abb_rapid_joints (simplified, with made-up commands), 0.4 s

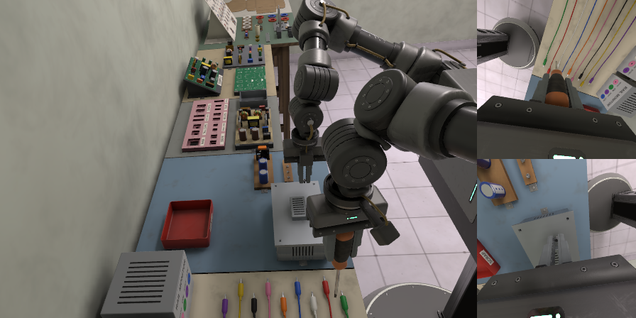R joints 117 21 -110 121 -69 17 98, 441 -143 117, 0 0 -100, -100 0 0, 8. L joints 147 30 -121 121 -66 42 97, 420 224 271, 0 0 -100, 98 18 0, 29. Torso joints 626. Camera 528 615 782, 9 -79 -61, -99 -4 -10
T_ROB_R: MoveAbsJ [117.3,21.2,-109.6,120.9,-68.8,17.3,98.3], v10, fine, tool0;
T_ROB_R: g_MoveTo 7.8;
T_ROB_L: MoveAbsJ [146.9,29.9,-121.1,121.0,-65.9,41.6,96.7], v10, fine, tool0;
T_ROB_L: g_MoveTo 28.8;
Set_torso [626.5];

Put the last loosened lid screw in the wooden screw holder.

T_ROB_R: MoveAbsJ [119.7,36.0,-115.7,120.3,-71.8,17.0,81.4], v300, fine, tool0;
T_ROB_R: g_MoveTo 0.0;
T_ROB_L: MoveAbsJ [147.0,29.8,-121.1,120.9,-65.9,41.7,96.6], v10, fine, tool0;
T_ROB_L: g_MoveTo 0.2;
